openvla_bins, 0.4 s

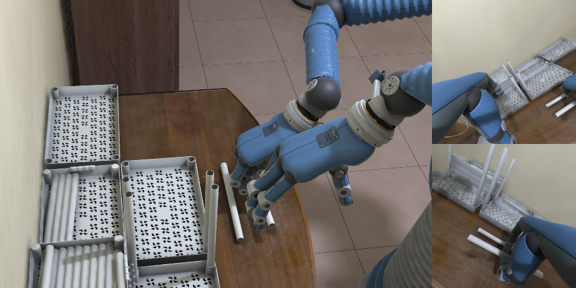R 108 122 1760, -3 77 64, -99 6 -13, 0, tips 30 56 175, 33 91 177, 11 72 101, -19 68 90. L 169 112 1364, -3 75 67, 99 -7 13, 154, tips 27 17 196, 37 -167 198, 7 -168 200, -22 -169 194. Camera 1978, 4 -75 -67

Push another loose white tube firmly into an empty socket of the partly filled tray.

91 89 92 79 147 136 0 128 128 128 128 128 128 128 128 128 128 128 128 128 128 128 128 128 128 255 128 128 128 128 128 128 128 128 128 128 128 128
